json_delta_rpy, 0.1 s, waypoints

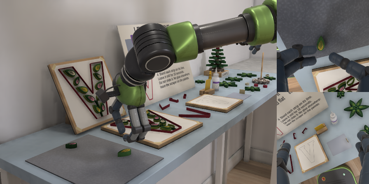R 446 -188 205, 63 5 -78, -22 -95 -24, 126, tips 0 -75 146, 12 74 147, -12 74 147. L 372 461 47, 12 2 -99, 98 -16 11, 21, tips 0 19 130, 12 -19 130, -12 -18 131. Base. Camera -153 919 330, 70 -67 -24, -69 -72 -1

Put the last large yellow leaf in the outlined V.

{"right": {"position": {"x": 0.3, "y": -0.2, "z": -0.2}, "rotation": {"roll": 0.2, "pitch": 0.3, "yaw": 0.2}}, "left": {"position": {"x": -1.4, "y": 2.2, "z": -8.2}, "rotation": {"roll": -1.8, "pitch": 2.1, "yaw": 0.1}, "grip": 0.17, "thumb": {"thumb_x": 0.0, "thumb_y": -0.4, "thumb_z": 0.0}, "index": {"index_x": 0.0, "index_y": -0.1, "index_z": -0.1}, "middle": {"middle_x": 0.0, "middle_y": -0.2, "middle_z": 0.1}}, "base": {"forward": 0.3, "left": -0.5, "turn_left": 0.0}}
